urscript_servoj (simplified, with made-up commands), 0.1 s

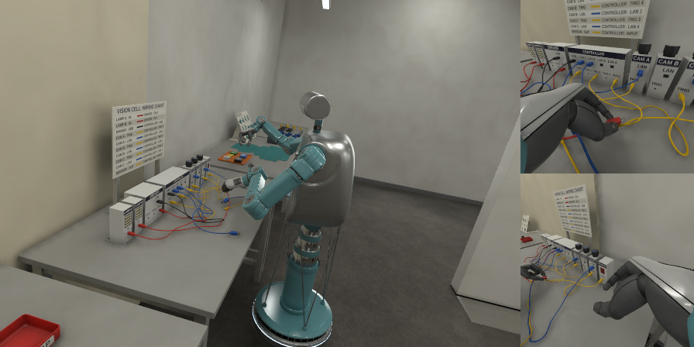R joints 54 51 -4 66 95 -97 -7, 516 -402 233, -23 63 -74, 94 35 1, 16, tips 15 25 125, 15 69 125, 6 43 74. L joints 46 19 -74 115 -10 -94 131, 484 11 63, 46 -49 -75, -73 -69 0, 0, tips 16 -37 124, 16 -58 125, 7 -44 63. Torso joints 296. Base. Camera 49 1510 694, 16 -94 -31, -97 -22 14
right: servoj([0.9361, 0.8955, -0.0762, 1.1575, 1.6521, -1.6961, -0.1162])
right: rq_move(213)
right: set_thumb([0.015, 0.025, 0.125])
right: set_index([0.015, 0.069, 0.125])
right: set_middle([0.006, 0.043, 0.074])
left: servoj([0.7993, 0.3290, -1.2842, 2.0109, -0.1718, -1.6461, 2.2873])
left: rq_move(255)
left: set_thumb([0.016, -0.037, 0.124])
left: set_index([0.016, -0.058, 0.125])
left: set_middle([0.007, -0.044, 0.063])
set_torso([0.296])
set_base([0.000, 0.000, 0.0000])

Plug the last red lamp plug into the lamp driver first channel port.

right: set_index([0.015, 0.068, 0.125])
left: set_thumb([0.017, -0.051, 0.119])
left: set_index([0.018, -0.045, 0.120])
left: set_middle([0.007, -0.044, 0.062])
set_base([0.000, 0.000, -0.0001])
